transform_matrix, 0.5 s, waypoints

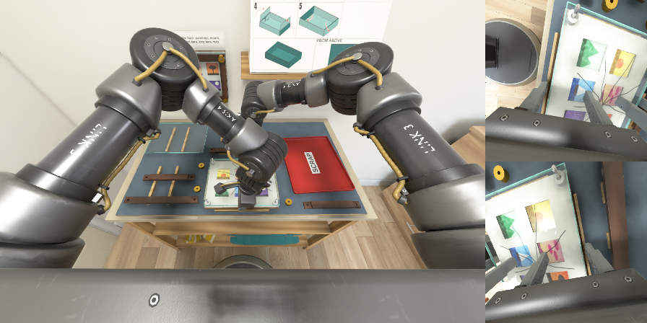R 532 4 59, -15 16 -98, 99 1 -15, 70. L 376 3 59, 14 16 -98, 99 0 15, 70. Base. Head 0 53. Camera 125 0 597, 61 0 -79, 0 -100 0
right matrix: 0.017 0.989 -0.148 0.532 0.987 0.006 0.158 0.004 0.157 -0.148 -0.976 0.059; gripper: 0.070
left matrix: -0.024 0.989 0.145 0.376 0.987 0.001 0.158 0.003 0.157 0.147 -0.977 0.059; gripper: 0.070
base: 0.000 0.000 0.000
head: 0.001 0.918

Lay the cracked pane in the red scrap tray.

right matrix: 0.018 0.989 -0.147 0.520 0.987 0.006 0.158 0.004 0.157 -0.148 -0.976 0.060
left matrix: -0.024 0.989 0.145 0.386 0.987 0.001 0.158 0.004 0.156 0.147 -0.977 0.060
